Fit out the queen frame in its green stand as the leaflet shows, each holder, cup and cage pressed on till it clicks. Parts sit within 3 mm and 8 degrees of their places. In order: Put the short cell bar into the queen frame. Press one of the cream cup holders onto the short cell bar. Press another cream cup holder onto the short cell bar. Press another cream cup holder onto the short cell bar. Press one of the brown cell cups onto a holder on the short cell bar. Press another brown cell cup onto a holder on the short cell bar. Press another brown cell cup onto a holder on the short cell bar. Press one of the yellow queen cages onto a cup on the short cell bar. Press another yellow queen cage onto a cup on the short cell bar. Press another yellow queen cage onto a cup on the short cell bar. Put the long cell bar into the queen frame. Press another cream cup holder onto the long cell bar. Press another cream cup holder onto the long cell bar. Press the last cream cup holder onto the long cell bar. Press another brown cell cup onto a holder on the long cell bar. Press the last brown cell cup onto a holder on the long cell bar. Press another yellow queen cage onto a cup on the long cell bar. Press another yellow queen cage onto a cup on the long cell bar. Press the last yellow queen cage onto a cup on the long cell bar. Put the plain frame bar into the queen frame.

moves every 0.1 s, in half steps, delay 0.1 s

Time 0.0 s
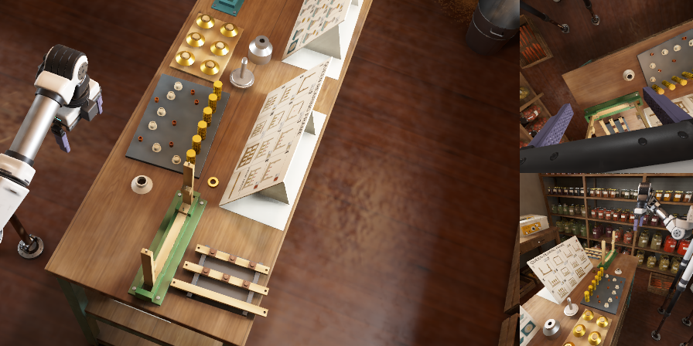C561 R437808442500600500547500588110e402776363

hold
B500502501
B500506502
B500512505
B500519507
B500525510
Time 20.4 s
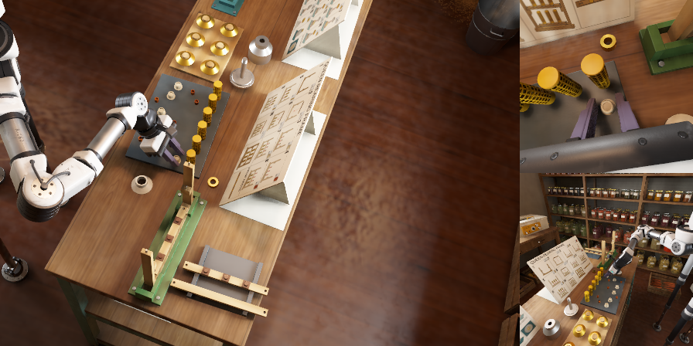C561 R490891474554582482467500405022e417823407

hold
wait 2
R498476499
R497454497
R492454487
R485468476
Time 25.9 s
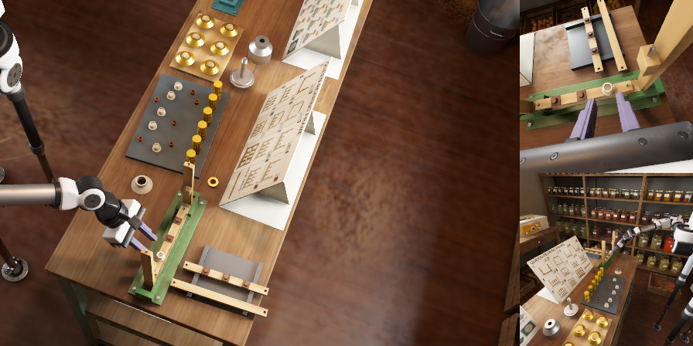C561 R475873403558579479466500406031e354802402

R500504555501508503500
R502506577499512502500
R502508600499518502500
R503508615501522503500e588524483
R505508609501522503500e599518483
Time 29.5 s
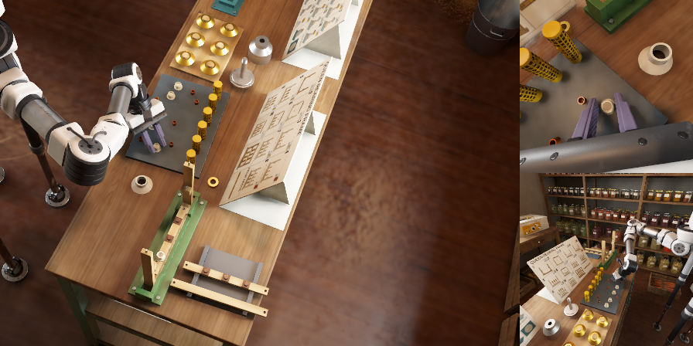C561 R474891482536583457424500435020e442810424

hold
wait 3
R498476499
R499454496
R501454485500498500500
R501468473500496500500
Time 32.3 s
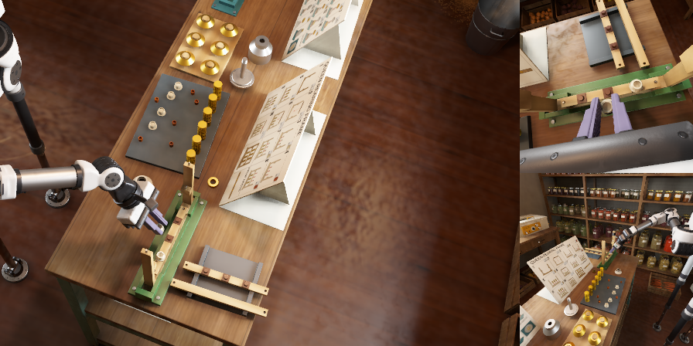C561 R484873413554582481466501406018e372793401

R517508493
R507502498
hold
hold
hold
R499510502
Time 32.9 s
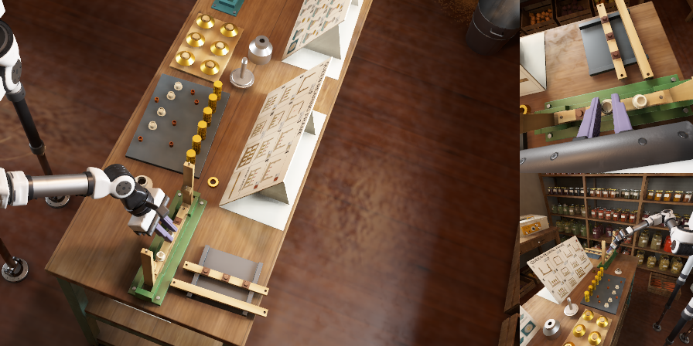C561 R489875410554582481466500406018e376795400

R499518502
R499518502e505508497
R500516500e503502499
R500516500
R500516500
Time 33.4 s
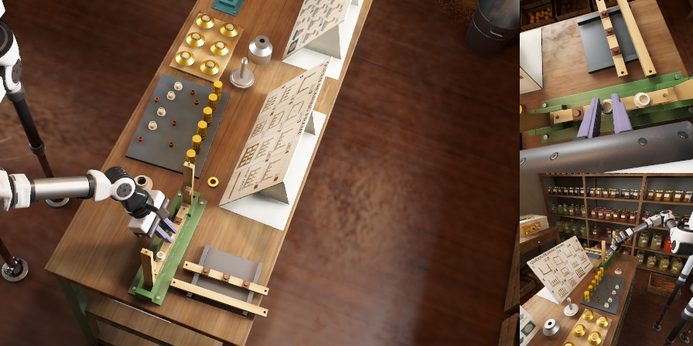C561 R489879410554582481466500406018e377797400

R500520500
R500524500
R500522500
hold
hold
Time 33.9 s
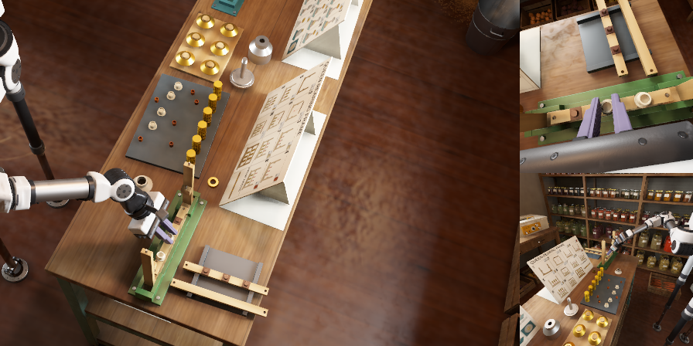C561 R489880410555581480466500406018e377799399

R500508500
R500502500501500503513
R500500500
hold
hold
R496498501
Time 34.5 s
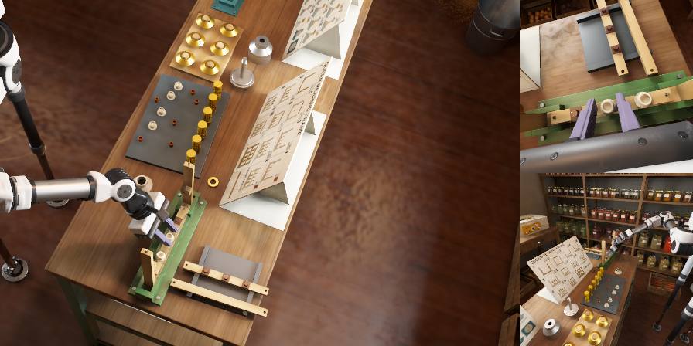C561 R489881411554582481466500406031e377798400

R481486506
R464472513
R456464519
R457466521
R470478526
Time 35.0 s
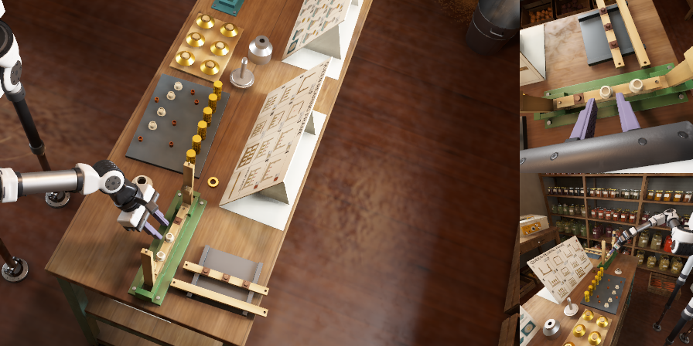C561 R481874414554582481466500406031e368793402

R487492533e499488504
R502500558e524498498
R510504584e547512493
R517508607e567520489
R518508620500502500500e591520493
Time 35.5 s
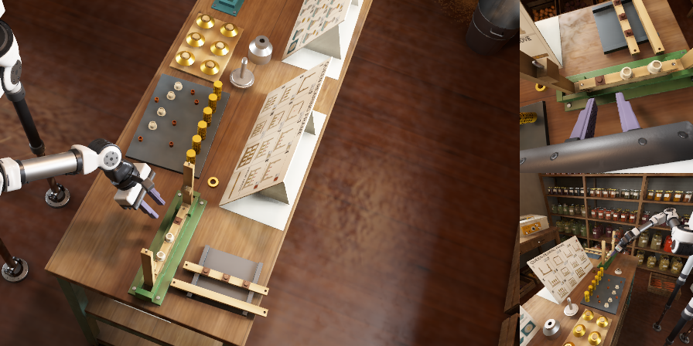C561 R480873432554582481466500406031e376794401

R520510627e610522499
R522508628e622524508
R522508628e631522519
R518508627
R511508628
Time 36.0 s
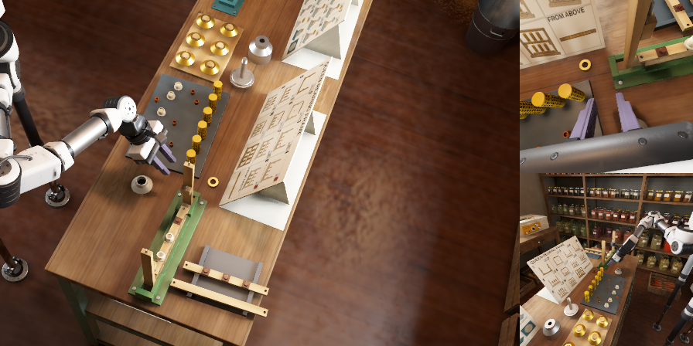C561 R485875465553582480465500406031e408800404

R503508630
R492508628e627522566
R482508627502498501500e618520580
R472506621
R464508612
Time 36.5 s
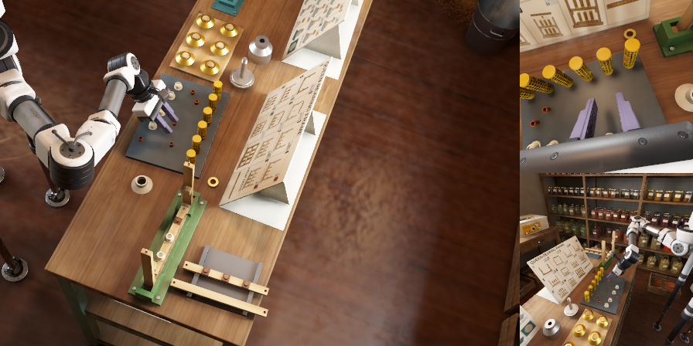C561 R482877499553582481466500406031e441807423

R465520590
R474534565
R486536535
R495532515
R499520504
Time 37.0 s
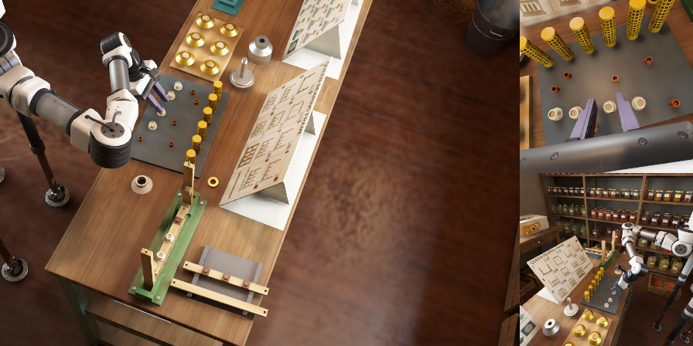C561 R476885514553583481466500406031e454814438

hold
hold
hold
hold
R501514498
R501526498
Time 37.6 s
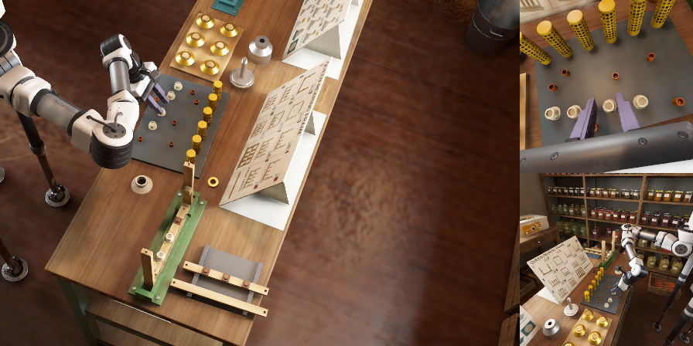C561 R476887514553583481466500406031e454815438

R501526498
R501518498498500499500
R500508500
hold
hold
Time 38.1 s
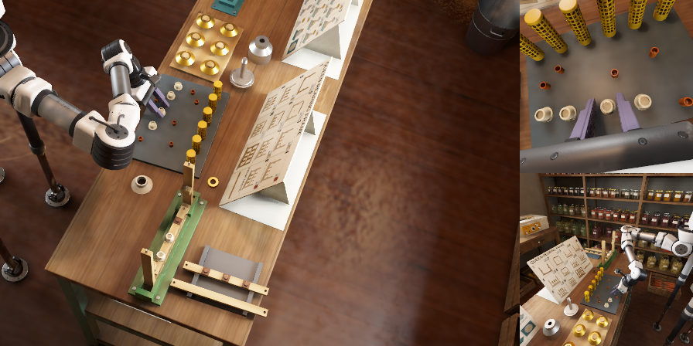C561 R476891514553582481466500406031e455818439

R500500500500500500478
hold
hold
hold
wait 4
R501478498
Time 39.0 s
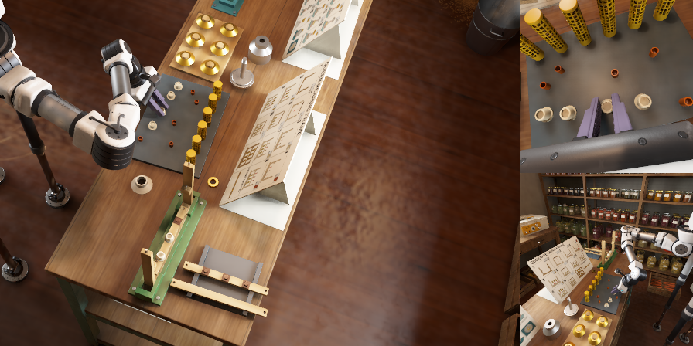C561 R476891514553582481466500406018e455818439

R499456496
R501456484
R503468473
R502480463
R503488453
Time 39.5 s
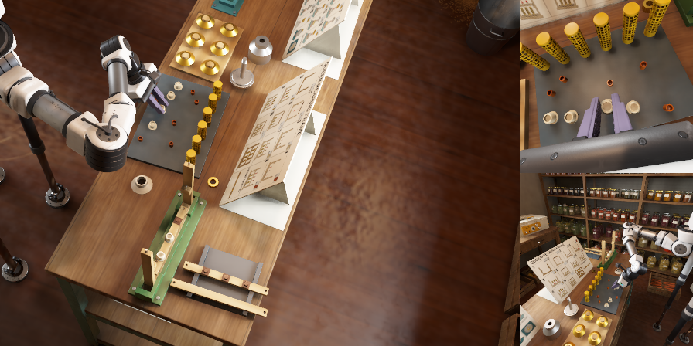C561 R476882508553582481466500406018e450812432

R505490428e438470435
R507490405e411464415
R506488388e389460412
R507488386
R507488399
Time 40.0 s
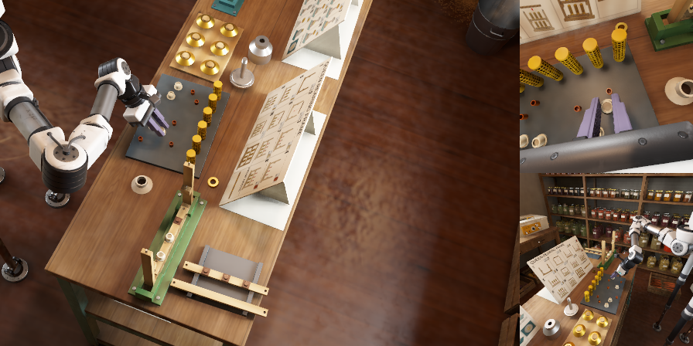C561 R478879484553582481466500406018e426803412

R505490417
R503492440
R503494453
R504494444
R504492427e424476483
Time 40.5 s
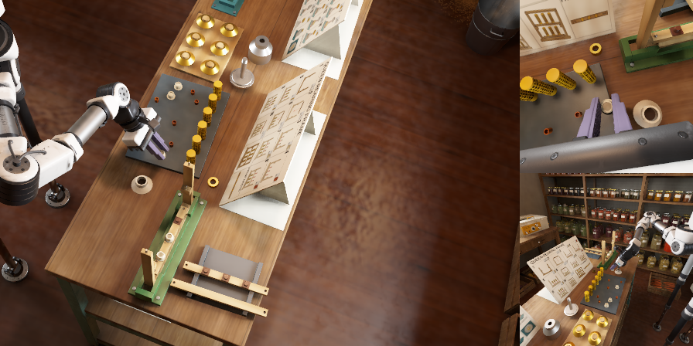C561 R480877468554582481466500406018e410799405

R505488405e406470485
R506486388e398470489
R508486391e409474494
R506488403e429480499
R504490425e451486502
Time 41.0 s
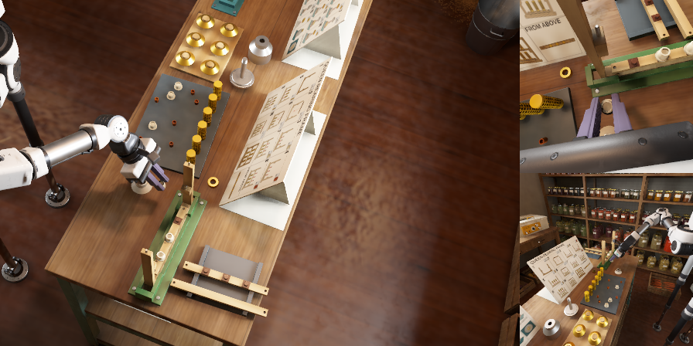C561 R481874442554582481466500406018e386792401

R504492444e468490502
R509496455e482492502
R517498457
R535506459
R553510463
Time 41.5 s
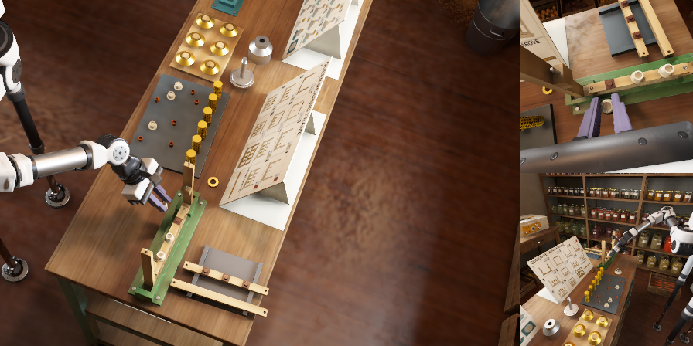C561 R485873428554582481466500406018e378790402

R549514474
R532512486
R516506495
R507502498
hold
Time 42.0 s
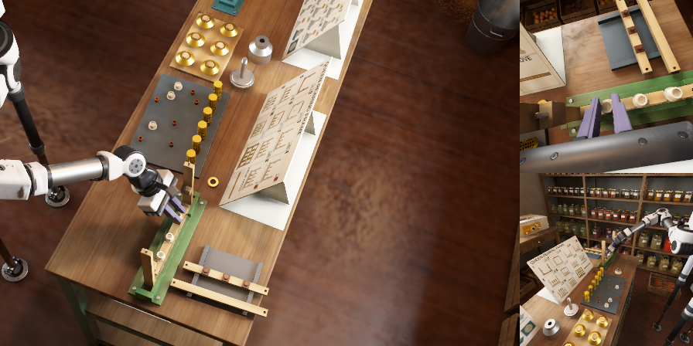C561 R494875423554582481466500406018e386793401

hold
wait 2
R500508500
R498516499e503506499
R498518499e503504499
R500516500
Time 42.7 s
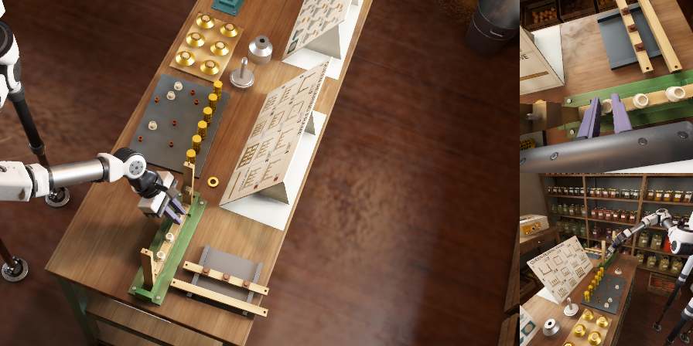C561 R494878423554582481466500406018e386794401

R500514500
R500516500502500501500
R498520499
R498524499
R498524499
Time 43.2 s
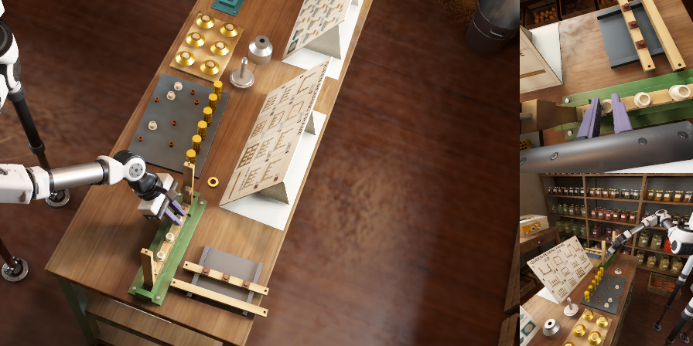C561 R494880423555582481466501406018e386797400

hold
hold
R500508500
R500502500501500503510
R499500502
hold
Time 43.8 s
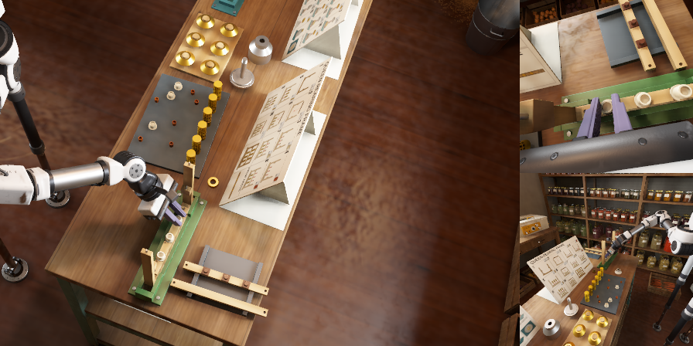C561 R494880423554582481466501406018e386797400

hold
R496498499
R482486504
R466474512
R457466521
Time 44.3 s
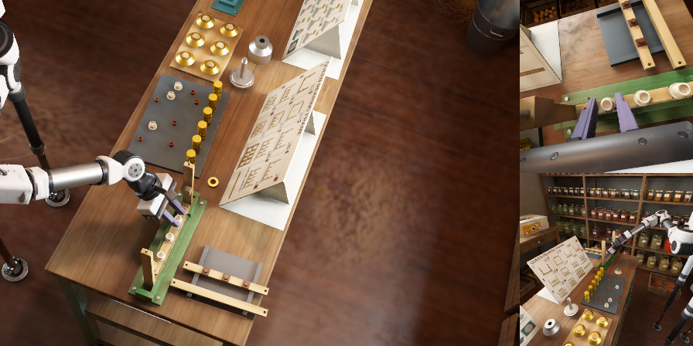C561 R491879424554582481466501406028e383795400

R455466527500500500497e465464509
R468478531
R487490533
R498502548
R503506566
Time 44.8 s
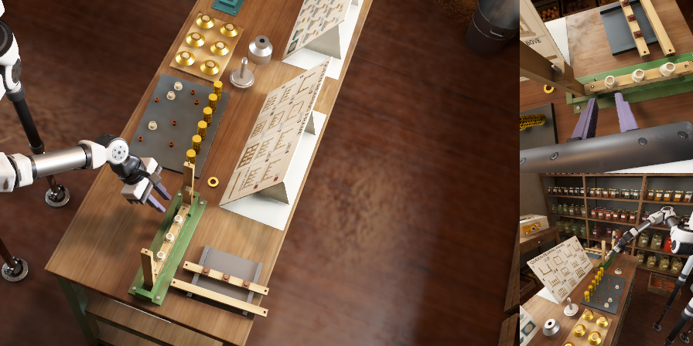C561 R483873431554582481466501406026e379790402

R505508584e561516500
R505510592499502502500e577514503
R504510582e574514506
R503506565500500500500e559512507
R504504552
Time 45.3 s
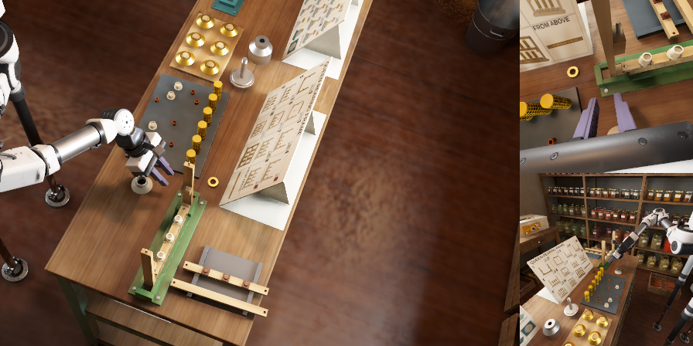C561 R484875453553582480465500406025e397794402

R503506547
R503508565
R505508584e587516525
R505508590e593516531
R504508582e587516536
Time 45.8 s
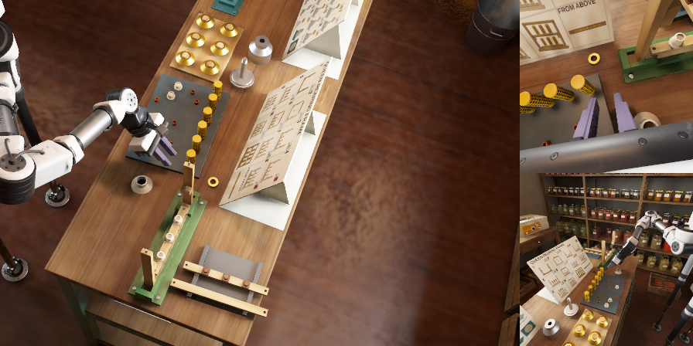C561 R485876471553582481466500406025e416799408

R502506562
R502508543
R502520532
R501532528500498500500
R500536519
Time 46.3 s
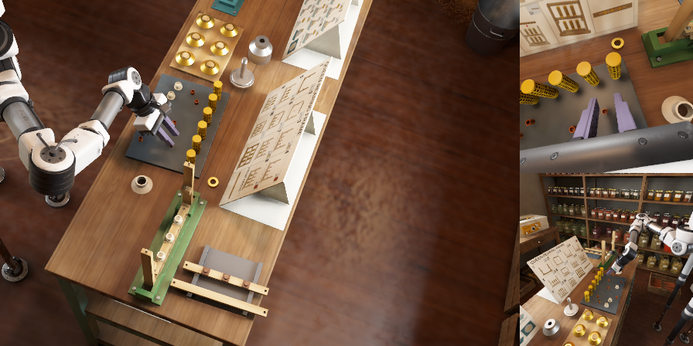C561 R485879483553582481466500406025e428802413

R500532506
R500518500
R500508500
hold
R500500500
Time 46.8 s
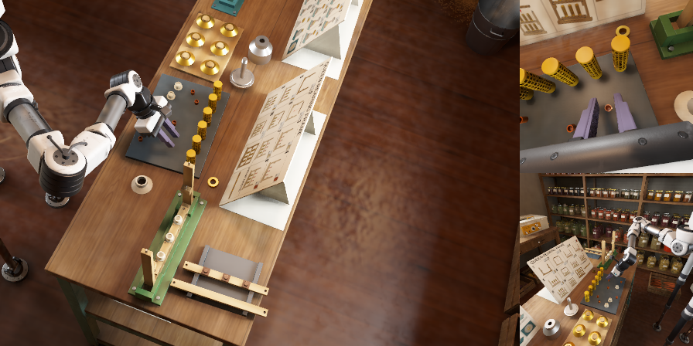C561 R485886486554582481466500406025e431807415

hold
hold
R499514502
R499526502
R499528502
R499520502
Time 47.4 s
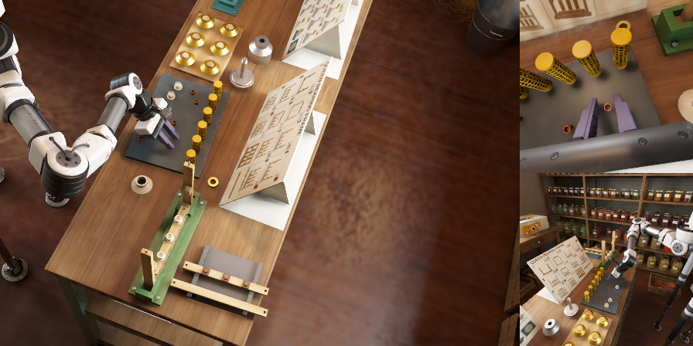C561 R485890486553582481466500406025e432810415

hold
hold
hold
R500500500500500500475
hold
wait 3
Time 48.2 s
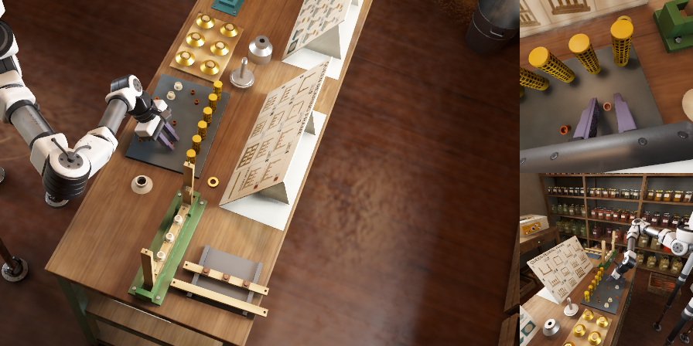C561 R485891486554582481466500406018e432811415

hold
hold
hold
R499478497e494480498
R499456496e489464496
R497454484e475462487
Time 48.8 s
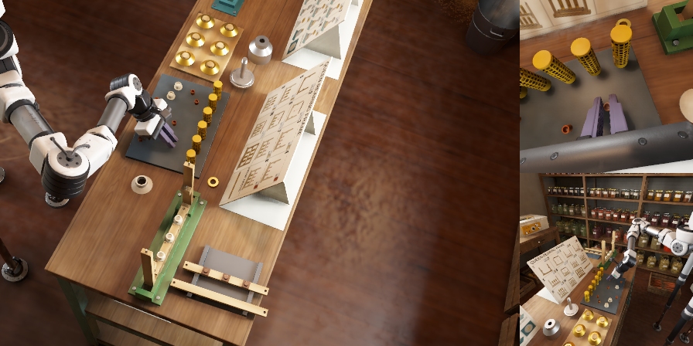C561 R485888486554582481466500406011e432810415

R496466473e466470482
R496480463e457476477
R493488453
R490488431
R487486407500502500500
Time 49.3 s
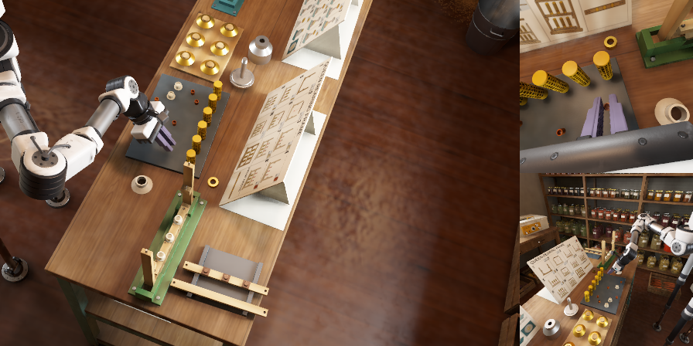C561 R483880474554582481466500406011e418801408

R484484391e381462464
R483484389
R483486401
R485488419
R491490440
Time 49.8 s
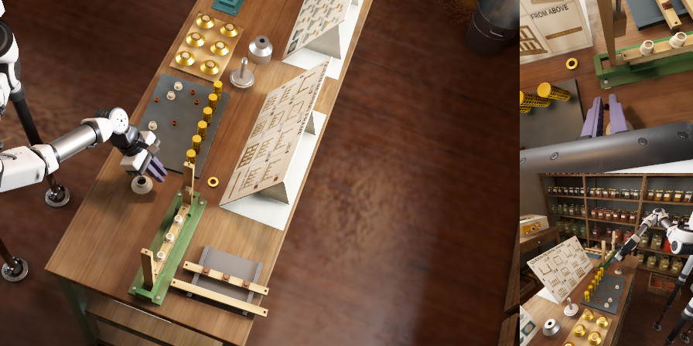C561 R480877450553582481466501406011e393794402

R495492454
R493492447e448506497
R488490428e433510498
R485486406500500500500e422494505
R482484390e422484512
